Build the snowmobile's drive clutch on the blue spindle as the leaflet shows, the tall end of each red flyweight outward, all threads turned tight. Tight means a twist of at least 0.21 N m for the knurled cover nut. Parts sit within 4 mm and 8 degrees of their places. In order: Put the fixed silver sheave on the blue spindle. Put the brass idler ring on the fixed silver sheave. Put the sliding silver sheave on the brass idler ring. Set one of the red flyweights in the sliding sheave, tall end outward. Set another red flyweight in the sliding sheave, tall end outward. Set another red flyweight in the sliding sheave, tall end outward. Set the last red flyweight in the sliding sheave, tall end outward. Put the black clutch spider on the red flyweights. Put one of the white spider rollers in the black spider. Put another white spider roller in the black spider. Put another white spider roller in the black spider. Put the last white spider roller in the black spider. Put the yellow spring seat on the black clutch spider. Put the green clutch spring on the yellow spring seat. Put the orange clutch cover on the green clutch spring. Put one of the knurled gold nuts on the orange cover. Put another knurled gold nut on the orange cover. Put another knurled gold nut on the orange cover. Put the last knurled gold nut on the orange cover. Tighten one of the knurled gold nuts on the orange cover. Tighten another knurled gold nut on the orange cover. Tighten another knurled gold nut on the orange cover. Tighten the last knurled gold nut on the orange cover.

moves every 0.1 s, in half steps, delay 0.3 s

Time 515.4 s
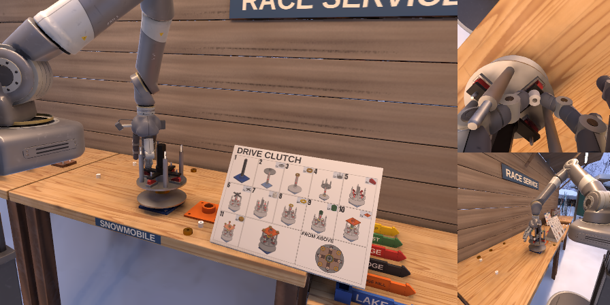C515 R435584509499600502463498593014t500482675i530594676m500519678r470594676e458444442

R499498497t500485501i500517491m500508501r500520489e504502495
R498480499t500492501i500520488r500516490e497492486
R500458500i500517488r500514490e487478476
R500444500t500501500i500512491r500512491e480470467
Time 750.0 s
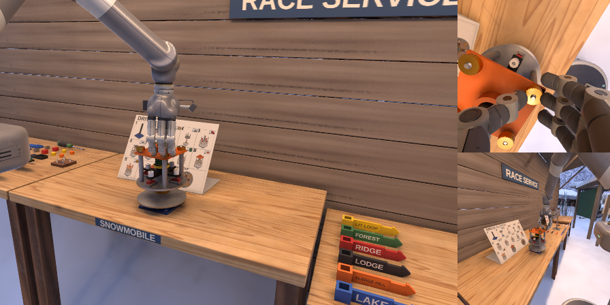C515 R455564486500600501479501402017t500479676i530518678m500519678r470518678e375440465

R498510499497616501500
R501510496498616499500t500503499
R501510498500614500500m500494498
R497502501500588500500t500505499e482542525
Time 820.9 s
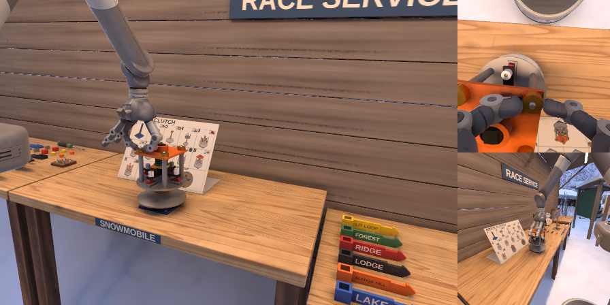C515 R432569497500600500407500538023t500474658i530624657m500521660r470625657e399427440

Rt500513494i500493506m500481489r500493506
Ri500492506r500492506
Rt500513494i500492506m500480490r500492506
Ri500492506r500492506
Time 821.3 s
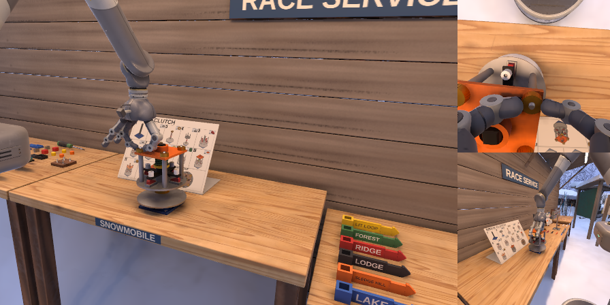C515 R432569497500600499407500538020t500475657i530620661m500519659r470619662e399427440

R500502500i500492505r500492505
R500504500500502500500i500492505r500492505
R500504500500512500500i500492505r500492505
R500504500500524500500i500492505r500492505
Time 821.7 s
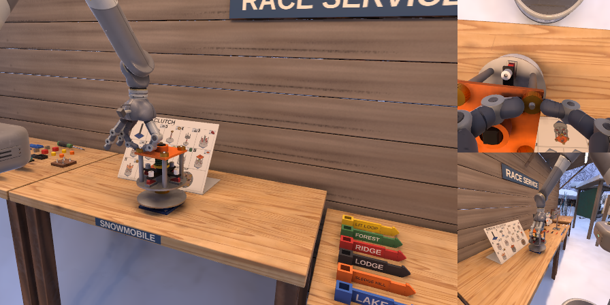C515 R432569497500600500407500538019t500476657i530611668m500518660r470611668e399427440

R500504500500534500500
R500504500500538500500
R500504500500538500500
R500504500500534500500
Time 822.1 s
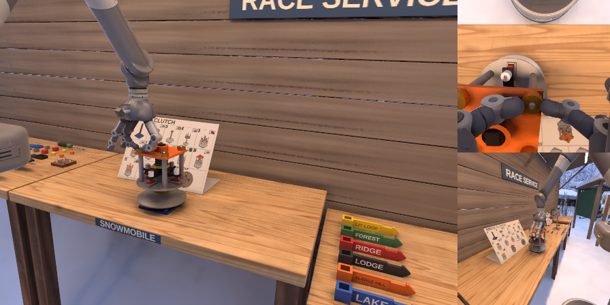C515 R432569498500600500413500549020t500476657i530601674m500519660r470601674e397427441

R500504500500520500500
R500504500500508500500
hold
hold
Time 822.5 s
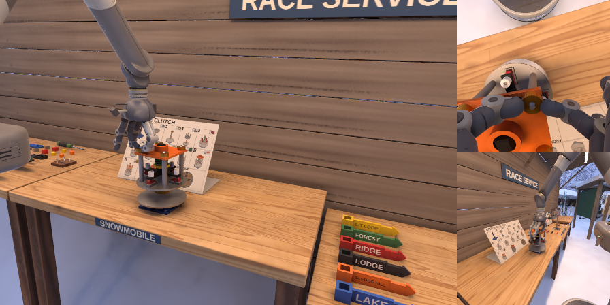C515 R432569498500600500427500568020t500475657i530599675m500519660r470599675e396427442

R498504499500516500500
R498504499500524500500
R498504499499518502500
hold
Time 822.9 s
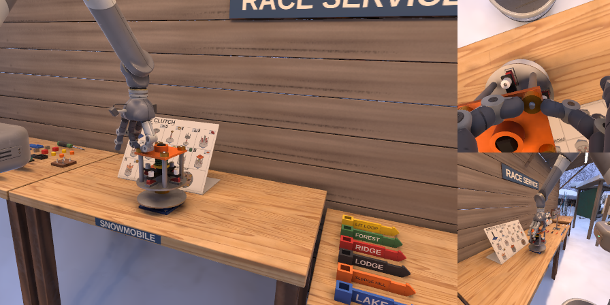C515 R432569498500600500428501570020t500475658i530599675m500519660r470599675e395427442

hold
R497504497502496501500
R498504495502488501500
R500504494500486500500
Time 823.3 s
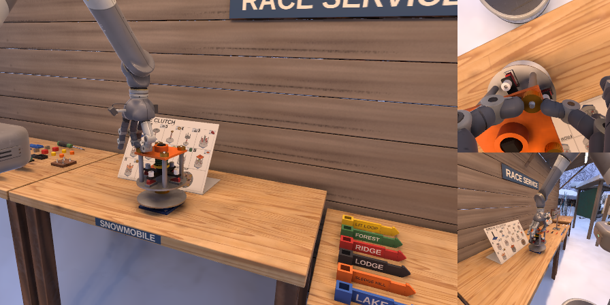C515 R432569498500600499435500576020t500475658i530599675m500519660r470599675e395427443

R500504494500486500500
R499504496500492500500
hold
hold
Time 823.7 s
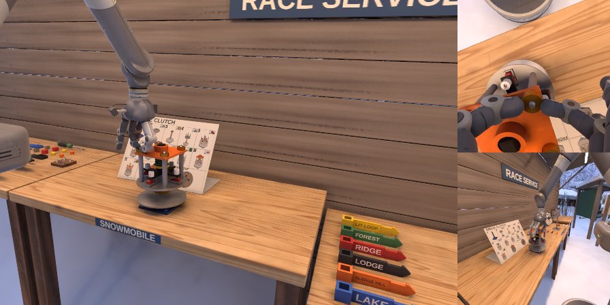C515 R432569497500600500428500570020t500475658i530599675m500519660r470599675e396427441

hold
R499506497t500507497m500489495
Rt500501500m500499500
Rt500498500m500501500
Rt500497500m500502500
R499504497t500496500m500503500
Rt500492500i500507496m500509500r500507496
